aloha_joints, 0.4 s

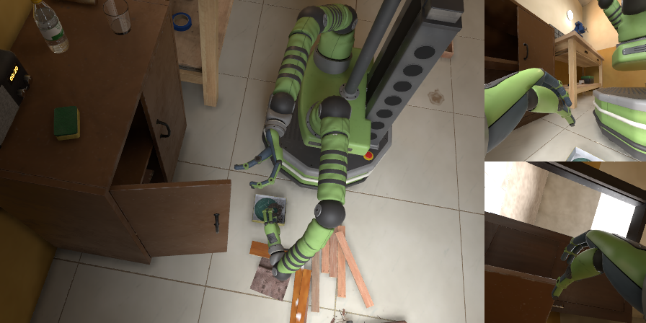R joints -64 66 23 52 -25 0 -76, 342 652 867, 66 72 -21, -70 70 16, 62, tips 15 2 145, 23 80 143, 6 79 143. L joints 95 69 21 75 18 98 -127, 208 548 266, 4 -84 -55, -62 41 -67, 22, tips 15 -22 147, 23 -60 144, 6 -60 144. Torso joints 34. Camera 324 1167 2010, 3 -44 -90, -98 -17 5
[1.660, 1.201, 0.368, 1.306, 0.314, 1.702, -2.213, 0.19, 0.015, -0.022, 0.147, 0.023, -0.060, 0.144, 0.006, -0.060, 0.144, -1.112, 1.150, 0.395, 0.903, -0.428, 0.000, -1.320, 0.53, 0.015, 0.002, 0.145, 0.023, 0.080, 0.143, 0.006, 0.079, 0.143, 0.034]

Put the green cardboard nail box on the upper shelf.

[1.620, 1.321, 0.377, 1.229, 0.074, 1.646, -2.518, 0.19, 0.015, -0.022, 0.147, 0.023, -0.060, 0.144, 0.006, -0.060, 0.144, -1.101, 1.300, 0.480, 0.733, -0.558, 0.013, -1.450, 0.48, 0.015, 0.006, 0.145, 0.023, 0.076, 0.143, 0.006, 0.076, 0.143, 0.034]
